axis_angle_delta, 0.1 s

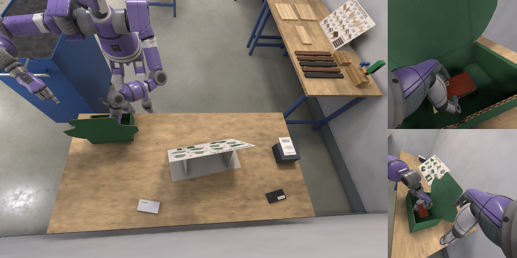R 458 -253 283, 18 18 -97, 69 68 26, 60, tips 15 -4 124, 15 98 126, 6 44 74, -10 40 66. L 523 -48 23, 0 -26 -97, -100 1 0, 31, tips 16 -17 107, 15 -81 111, 6 -45 63, -10 -43 55. Base. Camera 1054 309 1039, -43 13 -89, 13 99 8

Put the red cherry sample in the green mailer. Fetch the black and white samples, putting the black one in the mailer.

right position: 0.1 0.0 0.0; rotation: 0.16 0.99 0.00 0.1; thumb: 0.0 0.0 0.0; index: 0.0 0.0 0.0; middle: 0.0 0.0 0.0; ring: 0.0 0.0 0.0
left position: 0.0 0.0 -0.3; rotation: 0.90 0.30 0.32 0.1; gripper: 1.6; thumb: -0.1 -0.9 -0.2; index: 0.1 1.2 -0.2; ring: 0.0 0.0 0.0
base: 0.0 0.0 0.0
